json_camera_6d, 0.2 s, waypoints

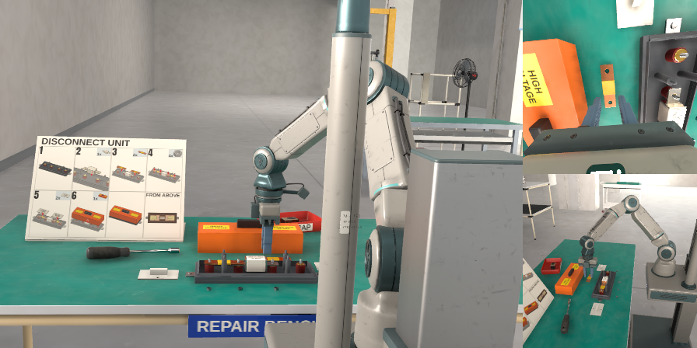R 13 186 1480, -4 98 18, 9 18 -98, 31. Base. Camera 1339, 4 -98 -18
{"arm": {"position": [0.013, 0.186, 1.480], "rotation": [0.995, 0.027, 0.097, 0.091, 0.181, -0.979], "gripper": 0.031}, "base": [0.000, 0.000, 0.000]}

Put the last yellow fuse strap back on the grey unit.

{"arm": {"position": [0.012, 0.200, 1.482], "rotation": [0.996, 0.029, 0.088, 0.081, 0.183, -0.980], "gripper": 0.031}, "base": [0.000, 0.000, 0.000]}
